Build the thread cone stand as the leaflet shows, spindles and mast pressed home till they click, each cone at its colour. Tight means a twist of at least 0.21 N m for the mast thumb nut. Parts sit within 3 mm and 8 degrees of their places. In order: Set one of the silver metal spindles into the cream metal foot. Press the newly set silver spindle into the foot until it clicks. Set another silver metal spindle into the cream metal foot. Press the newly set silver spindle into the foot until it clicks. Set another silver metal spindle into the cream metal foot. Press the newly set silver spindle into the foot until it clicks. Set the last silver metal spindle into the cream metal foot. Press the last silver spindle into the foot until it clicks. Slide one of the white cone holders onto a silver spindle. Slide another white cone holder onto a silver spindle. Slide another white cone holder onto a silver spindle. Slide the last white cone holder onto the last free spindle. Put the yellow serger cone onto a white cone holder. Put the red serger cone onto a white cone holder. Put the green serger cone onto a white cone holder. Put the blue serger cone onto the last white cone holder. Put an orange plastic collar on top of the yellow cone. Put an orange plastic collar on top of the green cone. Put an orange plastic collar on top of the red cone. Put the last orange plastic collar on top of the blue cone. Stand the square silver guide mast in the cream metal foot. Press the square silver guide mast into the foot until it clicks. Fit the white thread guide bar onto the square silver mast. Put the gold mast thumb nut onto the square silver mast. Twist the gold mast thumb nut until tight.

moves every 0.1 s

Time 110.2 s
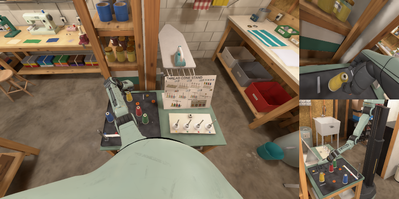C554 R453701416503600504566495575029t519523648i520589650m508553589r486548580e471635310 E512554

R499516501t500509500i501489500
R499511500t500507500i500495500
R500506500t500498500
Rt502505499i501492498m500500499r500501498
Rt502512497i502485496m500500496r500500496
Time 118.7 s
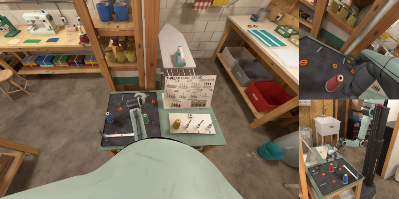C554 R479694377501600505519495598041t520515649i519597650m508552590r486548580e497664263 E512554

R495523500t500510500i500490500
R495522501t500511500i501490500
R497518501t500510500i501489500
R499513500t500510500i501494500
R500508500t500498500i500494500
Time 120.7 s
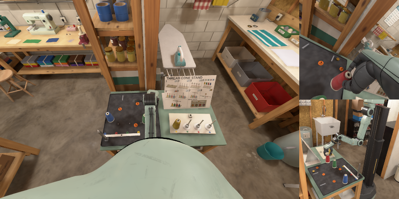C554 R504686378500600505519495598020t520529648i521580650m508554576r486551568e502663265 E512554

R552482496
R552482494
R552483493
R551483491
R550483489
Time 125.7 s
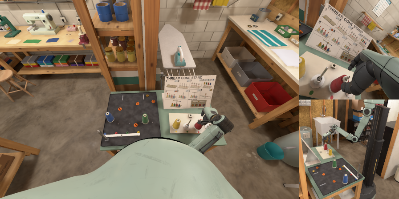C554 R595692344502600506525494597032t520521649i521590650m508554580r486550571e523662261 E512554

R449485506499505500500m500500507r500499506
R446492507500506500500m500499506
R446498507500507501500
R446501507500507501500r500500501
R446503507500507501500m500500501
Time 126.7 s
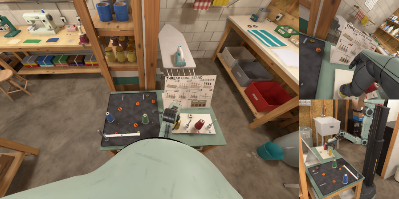C554 R536689352504600505551494586042t520514649i520597650m508553589r486548580e501666244 E512554

R451505507500506501500
R451505507500506501500
R450505507500506501500
R448506507500506501500
R450506506499506501500
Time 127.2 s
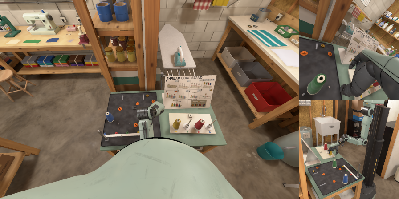C554 R511691356504600505560494580042t520514649i520597650m508553589r486548580e501666247 E512554

R454505506499505501500
R466504505500503501500
R483501502
R497500500
hold
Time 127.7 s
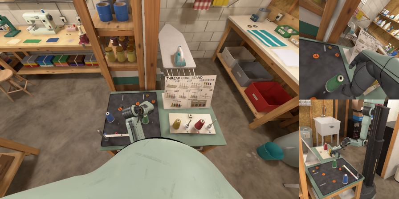C554 R493693358504600504566494575042t520514649i520597650m508553589r486548580e499665252 E512554

hold
hold
R497511502t500502500i500499500
R495522503t500505500i500495500
R496524503t500508500i500492500
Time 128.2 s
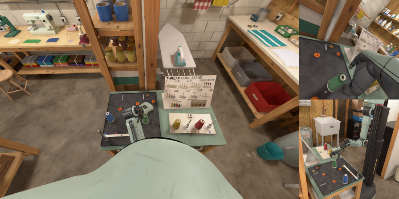C554 R492698359504600504565494575039t520516649i520596650m508553589r486548580e499665252 E512554

R498520502t500510500i500490500
R499515501t499511500i500489500
R499511500t500510500i501489500
R500506500t500509500i501495500
R500503500t500501499i500497499
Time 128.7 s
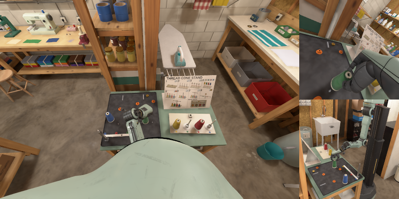C554 R491705360504600504565494576021t519528649i520583650m508553589r486548580e499665251 E512554

Rt501508498i501490498m500500498r500500498
Rt502514496i502483495m500499496r500500496
Rt502517496i503481495
Rt502519496i503481495m500500496r500500496
R500500499m500500496r500500497
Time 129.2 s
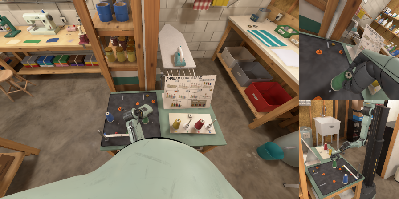C554 R491705360504600504565494576019t519528648i520581650m508552586r486548576e499665251 E512554

R501492499m500500496r500500497
R504482499t502515497i502484496m500500496r500501497
R513472498t501509498i501490498m500500496r500501497
R522467496t501508499i501492499m500500496r500501497
R531466495t501510498i502490498m500501497r500501497
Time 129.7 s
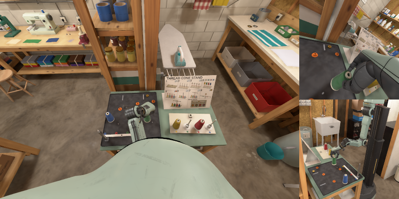C554 R497694358504600504565494576020t520528649i520582650m508552578r486549570e500665251 E512554

R537467494t501512498i502487497m500501498
R540470493t501514497i502485496m500502498r500501498
R541472493t501516496i502484496r500502499
R542474493t501518495i503482495
R543475493t501519495
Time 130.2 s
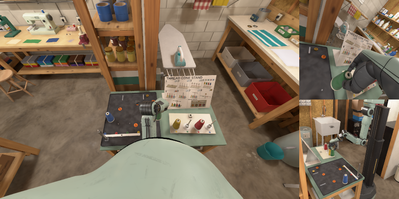C554 R519678355503600504565495576020t520529648i520581650m508554575r486552568e501665251 E512554

R543477493i503481495
R544477493t501518496
R544478493
R545479493
R545480492
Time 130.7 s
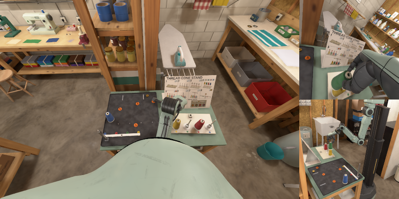C554 R543666350503600504565495576020t520529648i520581650m508554575r486552568e506665258 E512554

R546481492
R547485492
R547489492
R544498492
R538507493
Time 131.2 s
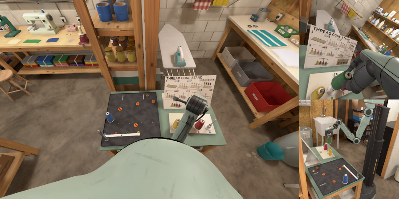C554 R569660346503600504565495576020t520529648i520581650m508554575r486552568e515662265 E512554

R524515496
R511519498
R502513499
hold
hold
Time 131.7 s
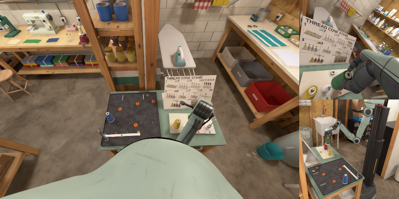C554 R576666344503600504565495576020t520529648i520581650m508554575r486552568e516663262 E512554

hold
R500513501
R500528501
R499539500
R500543499
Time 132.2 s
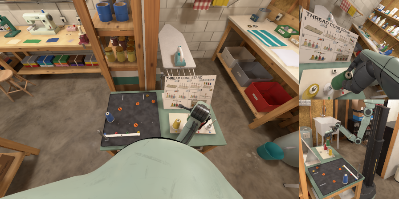C554 R576677345503600504565495576020t520529648i520581650m508554575r486552568e512664258 E512554

R500543499
R500538500
R499530500
R500523500
R500518500
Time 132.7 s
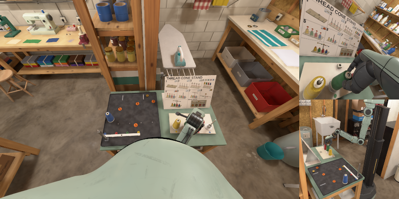C554 R576696345503600504565495576020t520528648i520581650m508554575r486552568e507665251 E512554

R500515500
R500510500
R500505499
R500501500
hold
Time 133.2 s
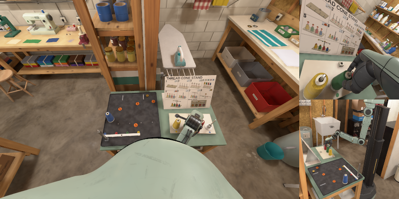C554 R576701344503600504565495576020t520528648i520581650m508554575r486552568e506665250 E512554

hold
R500500500500499500500t501514497i502486497
Rt500505499i500495499
R500499500500498500500t500499500i500500499
R500499499499497500500i500501500
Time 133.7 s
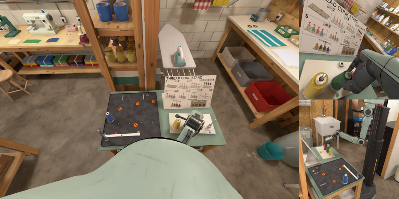C554 R576701345503600504563495577023t520527649i520582650m508554575r486552568e506665250 E512554

R500498499t500499500
R499495500500498500500
R498484501t500497500i500502500
R494475501t500494500i500507500m500499504r500498503
R479474503500498500500t500491500i500510500m500498508r500497507
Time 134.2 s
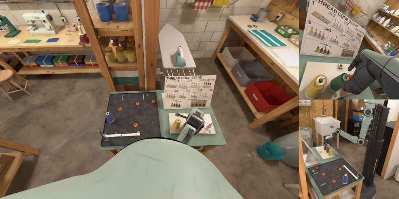C554 R573693345504600504561495579029t520523649i520588650m508554578r486551569e506665251 E512554

R462479504500497500500t500490500i500511500m500498509r500497508
R452486505500497500500m499499508r500499507
R449493506500496501500t500497500m499500506r500500505
R449498506500495501500i500502500r500500503
R449500506500496501500
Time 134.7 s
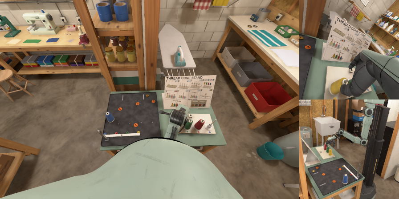C554 R547687348504600505555494583041t520515649i520597650m508552589r486549579e502666245 E512554

R449501506500496501500m500500501r500500501
R448502505499495501500
R448503506500494501500
R449503506500495501500
R449503506500495501500
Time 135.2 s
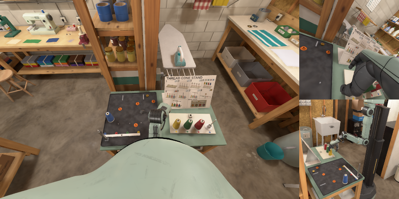C554 R518688352504600505548494587041t520515649i520598650m508552589r486549580e501665241 E512554

R449503506500494501500
R449503506500494501500
R449503506500495501500
R449503506499495501500
R449503506499494501500
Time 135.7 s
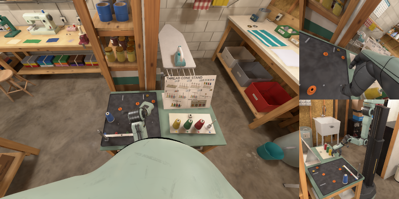C554 R490690355503600505539494592041t520515649i520598650m508552589r486549580e501666244 E512554

R448502506500494502500
R449502506500495502500
R449503506500495501500
R449502507500495501500
R449502506500495501500
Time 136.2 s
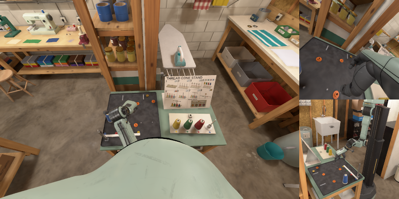C554 R464691358502600505531494595041t520515649i520598650m508552589r486549580e496665254 E512554

R449502506500495501500
R449503506500495501500
R449502506500495501500
R449502506499496501500
R450502506499496501500
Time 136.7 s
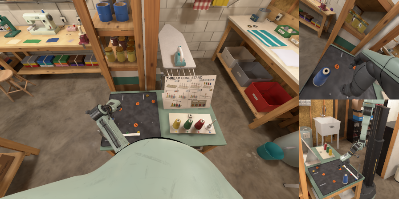C554 R433692362502600505522495597041t520515649i520598650m508552589r486549580e484662265 E512554

R454502505500496501500
R462501504
R479500503
R494500501500499501500
hold
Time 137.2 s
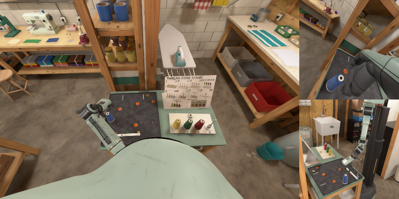C554 R419693364501600505519495598041t520515649i520598650m508552589r486549580e476659271 E512554

hold
hold
hold
R497511501t500504500i500497500
R495522502t500507500i500493500
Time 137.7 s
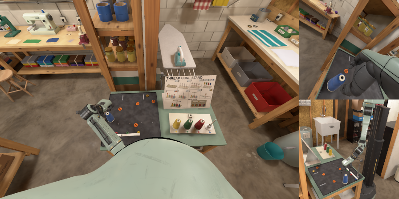C554 R419697364501600505519495598039t520517649i520596650m508552589r486549580e476659271 E512554

R496524501t500510500i500490500
R497520500t500511500i500490500
R498515500t499510500i500489500
R499510500t500509500i500494500
R500506500t500496500i500494500
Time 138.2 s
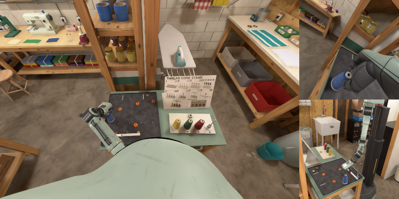C554 R417705364501600505519495598020t519529649i520583651m508552589r486549580e476659270 E512554

R501504500t501502499i501495499
Rt501510498i501488497m500500497r500500497
Rt501519496i502483495m500500496
Rt501520495i502483495r500500496
Rt502520495i503482495m500500496r500500497
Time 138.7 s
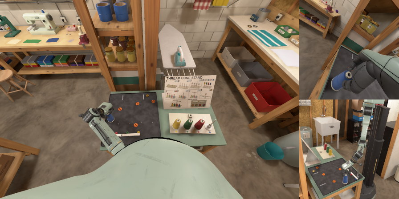C554 R417705364501600505519495598019t520529648i520581650m508552585r486549576e476659270 E512554

R501500500m500500496r500500497
R504491499m500500496r500500497
R510481499500501500500m500500496r500501497
R523474498501502500500
R536473497500502500500m500500496r500501497
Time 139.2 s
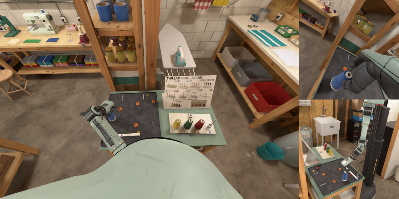C554 R425697363501600505521495598019t520529648i521581650m508552579r486550571e479660268 E512554

R545476496500503500500
R550479495500504499500m500501498r500501497
R552481495500504499500
R552482496500505499500
R553483495499505499500
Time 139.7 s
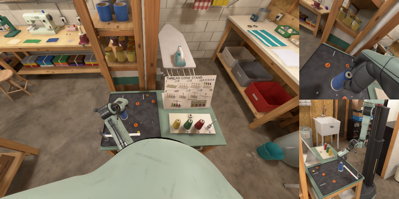C554 R452686361501600505528495596020t520529648i521581650m508553577r486551568e490664261 E512554

R553484495499505499500
R553486495500505499500
R553486495500506499500
R553486496500506499500
R554487496500506499500
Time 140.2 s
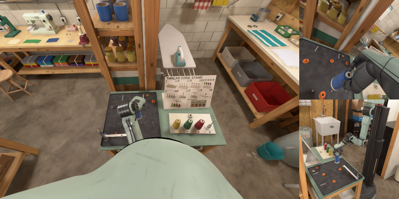C554 R482678358501600505537495593020t520529648i521581650m508553577r486551568e498665255 E512554

R554488495500506499500
R554488495500506499500
R554487495500506499500
R553487495500506499500
R553488495500506499500
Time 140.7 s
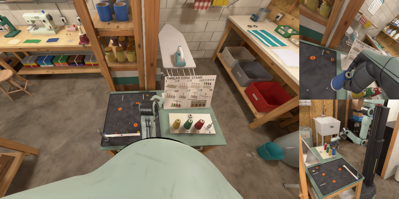C554 R511672354501600505547495588020t520529648i521581650m508553577r486551568e501665252 E512554

R554489496500506499500
R554489496500506499500
R554489496500506499500
R554489495500506499500
R554489495500506499500
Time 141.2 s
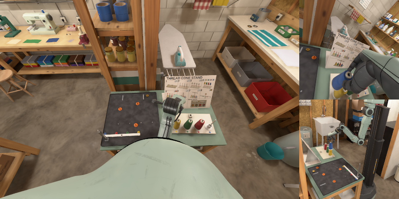C554 R541666351502600505556495583020t520529648i521581650m508553577r486551568e505665257 E512554

R553490495499506499500
R553490495500506499500
R554491495500506499500
R554492495500506498500
R554492495500505499500
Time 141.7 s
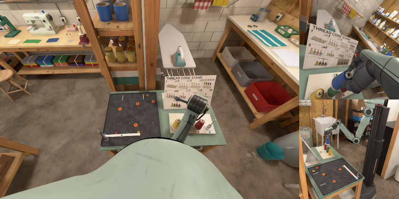C554 R571661348503600504565495576020t520529648i521581650m508553577r486551568e515662266 E512554

R554493495500505499500
R554494495500506499500
R554495496500505499500
R554497496500505499500
R553499495500505499500
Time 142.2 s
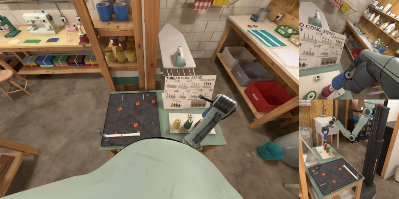C554 R598659346502600504571496570020t520529648i521581650m508553577r486551568e530657272 E512554

R551504495500504499500
R545509496500503499500
R532515497500503498500
R517518499
R506512500
